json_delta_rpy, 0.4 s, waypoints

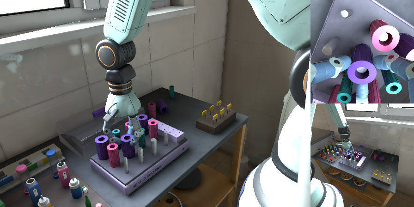R 393 115 862, -1 0 -100, 100 4 -1, 34, tips 0 -26 146, 22 12 145, -22 12 145. Base. Camera -95 445 1272, 66 -60 -46, -69 -72 -5

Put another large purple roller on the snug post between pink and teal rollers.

{"arm": {"position": {"x": 0.0, "y": 0.1, "z": 8.8}, "rotation": {"roll": 0.0, "pitch": -0.1, "yaw": 0.0}, "grip": 0.26, "thumb": {"thumb_x": 0.0, "thumb_y": -1.6, "thumb_z": -0.1}, "index": {"index_x": 0.3, "index_y": 0.1, "index_z": -0.4}, "middle": {"middle_x": -0.4, "middle_y": 0.3, "middle_z": -0.4}}}
